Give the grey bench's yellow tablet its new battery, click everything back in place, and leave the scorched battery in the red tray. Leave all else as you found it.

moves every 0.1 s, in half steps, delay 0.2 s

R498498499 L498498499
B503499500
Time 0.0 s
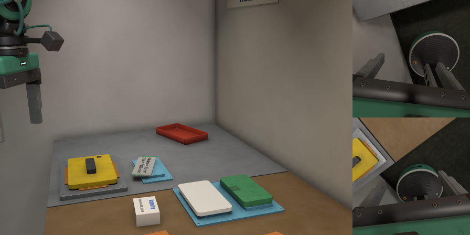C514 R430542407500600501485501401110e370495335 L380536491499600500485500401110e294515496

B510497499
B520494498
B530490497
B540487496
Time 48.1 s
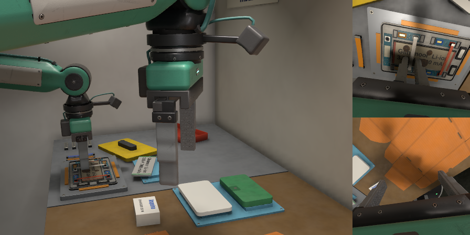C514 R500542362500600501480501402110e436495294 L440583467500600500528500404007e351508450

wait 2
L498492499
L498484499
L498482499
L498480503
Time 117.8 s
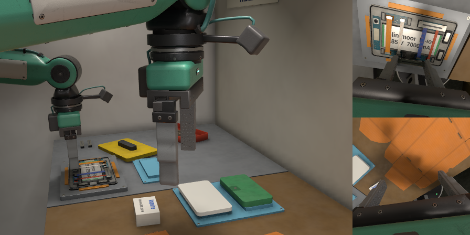C514 R500542362500600501480501402110e436495294 L437578455500600500528500404055e347506447

L498510499e503502500
Le500502500
hold
hold
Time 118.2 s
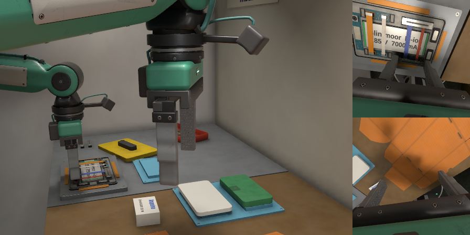C514 R500542362500600501480501402110e436495294 L439581451500600500527500404055e348507444

L499506502
L498512503
L498516503501498498500
L499518502
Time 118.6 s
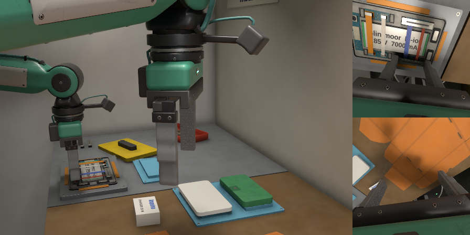C514 R500542362500600501480501402110e436495294 L439582451500600500527500404055e348507444

L498518499
L497522500500500500500
hold
hold
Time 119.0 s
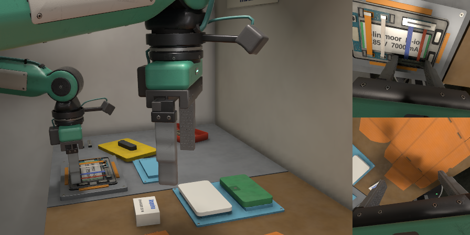C514 R500542362500600501480501402110e436495294 L439584451500600500528500404055e349507444

L497508500
L497496500
L497494500
hold
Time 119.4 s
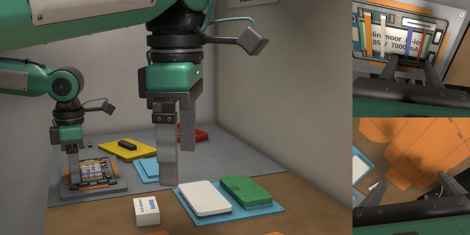C514 R500543362500600501480501402110e436495294 L439584451500600500528500404055e349507444

hold
hold
L498494499501500498510
L498494499501500498507
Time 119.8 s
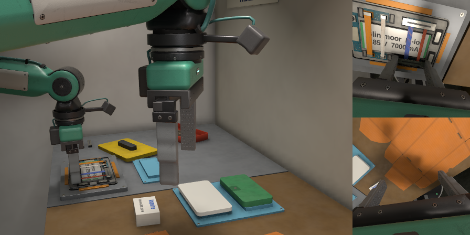C514 R500542362500600501480501402110e436495294 L439584451499600500528500404055e349507444

L498494499
L499486502
L497478508
L491480536
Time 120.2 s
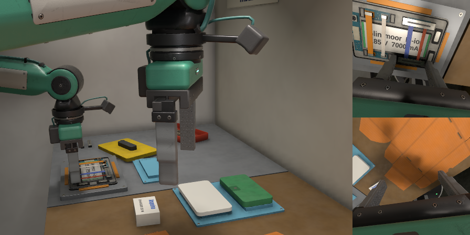C514 R500542362500600501480501402110e436495294 L439582451500600501528501404062e349507444

L485490568
L480496592
L479498601
L477500604
